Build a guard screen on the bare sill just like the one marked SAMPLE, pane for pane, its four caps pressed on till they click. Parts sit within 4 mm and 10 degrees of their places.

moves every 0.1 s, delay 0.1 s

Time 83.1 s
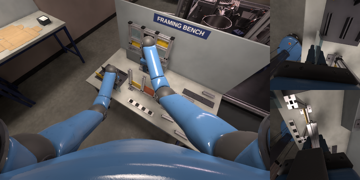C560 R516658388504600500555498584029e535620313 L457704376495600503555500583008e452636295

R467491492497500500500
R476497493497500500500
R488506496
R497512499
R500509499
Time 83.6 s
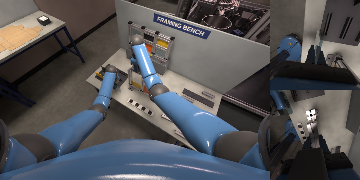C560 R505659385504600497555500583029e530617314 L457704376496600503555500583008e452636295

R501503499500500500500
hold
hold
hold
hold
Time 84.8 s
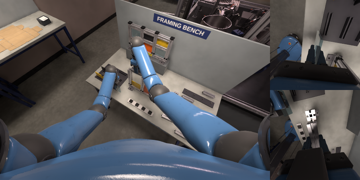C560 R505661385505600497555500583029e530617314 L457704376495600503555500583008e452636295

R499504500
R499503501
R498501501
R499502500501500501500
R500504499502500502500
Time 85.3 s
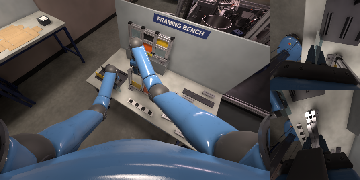C560 R504663386505600497555500584029e529617313 L457704376495600503555500583008e452636295

R501506499502500503500
R502507499502500503500
R502504499501500502500
hold
hold
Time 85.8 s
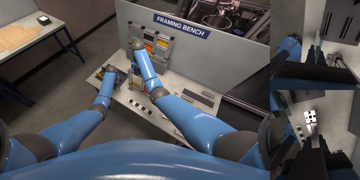C560 R505665385501600500555500584029e531620311 L457704376495600503555500583008e451636295

hold
R499513500
R500527499
R500535499
R500537500
R500538500
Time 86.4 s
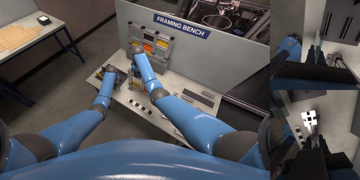C560 R505678385501600499555500584029e531621311 L457704376495600503555500583008e451636295

R500538500
R500534500
R500527500
R500519499
R500511499501500500516
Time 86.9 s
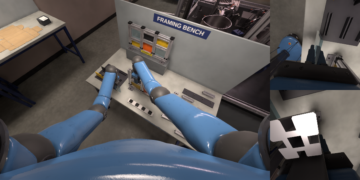C560 R505697385501600499555500583029e531619313 L457704376495600503555500583008e452636295

hold
hold
R500499500
hold
hold
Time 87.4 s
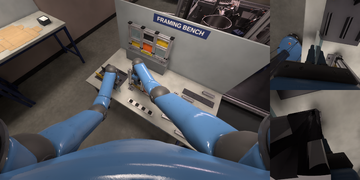C560 R505698386501600500555499584045e530618313 L457704376495600503555500583008e451636295

hold
hold
R500485499500500500509
R500469500501500500500
R501457500504500499500
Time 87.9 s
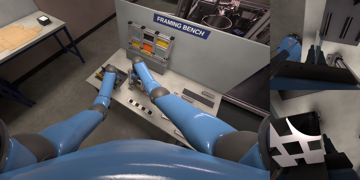C560 R505692386501600501555499583054e531621311 L457704376496600503555500583008e452636295

R503449500507500499500 L502498500
R507446498507501499500 L509489502
R511448497506501499500 L518479504
R520456497505501499500 L525468505
R529465496503501499500 L529460505
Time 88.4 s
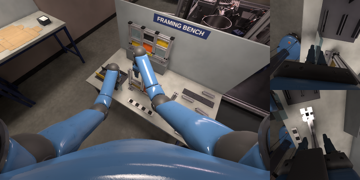C560 R510664385502599514556487582054e535628305 L464696378495600504555499583008e455635297

R540479495502501499500 L528455504
R548493494502501499500 L526454502
R552504493 L526454502
R552511492501501500500 L528455503
R551517491 L532458505
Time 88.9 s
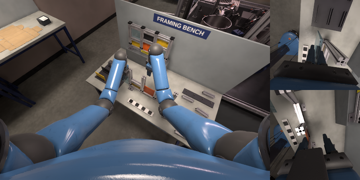C560 R536661382503598517557484580054e546634299 L479671380495600504555499583008e462630302

R550520491 L535462507
R549521490499501500500 L538467509
R549522489 L540472510
R548523488499501500500 L535481510
R548523487498502500500 L527490508
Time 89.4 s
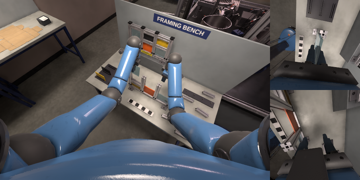C560 R563673376502599516559486580054e557640291 L499654385495600503555500583008e473617312

R547522485497502500500 L515502505
R546521484498501500500 L504510502
R545521482497501500500 L500509500
R545521481497502500500
R546520480497502500500
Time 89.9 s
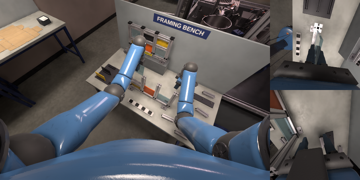C560 R589686367502599510561491579054e566642286 L504657386496600503555500583008e475615312

R547520478497501500500
R546518475497501501500 L500500500
R545517473497502501500
R543515471497502500500
R542513470497502500500
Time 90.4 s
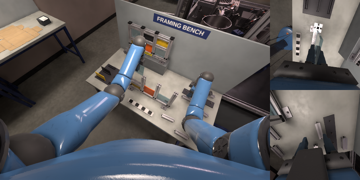C560 R615696353500600505563496577054e574642282 L504657386495600503555500583008e475615312

R541512467497502500500
R539511464
R536512462498501499500
R532514461498502500500 L500499499
R524518467499502500500
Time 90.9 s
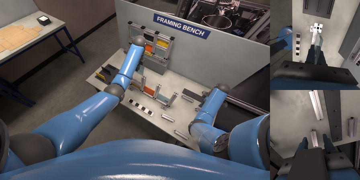C560 R636704333499600501566500575054e581642275 L504657386496600503555500583008e475615313

R515522476
R507521487499501499500
R502517496
R500510500
hold
